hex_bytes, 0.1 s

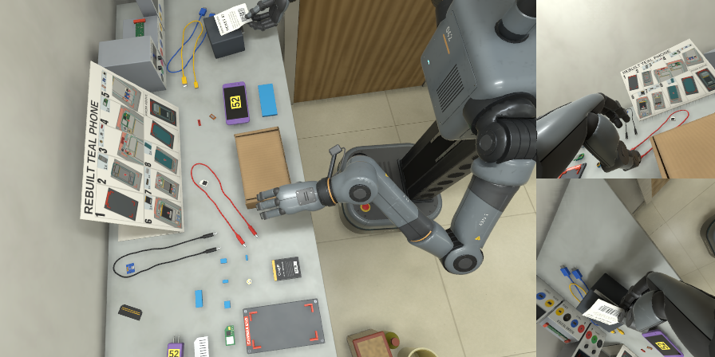R -93 843 876, -95 7 -31, 7 100 3, 0, tips 17 41 123, 24 55 124, 6 53 124, -13 49 121. L -15 788 231, -47 87 11, 85 42 31, 52, tips 17 -12 123, 27 -81 125, 6 -81 124, -16 -81 121. Base. Camera 1792, -4 94 34, 100 4 0

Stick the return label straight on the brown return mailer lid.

7957907EF7EB7AC7F8FFF8007F380D8008008008008008008008008008008008008008008007568008008008008008008008008008008008007FF8007FD
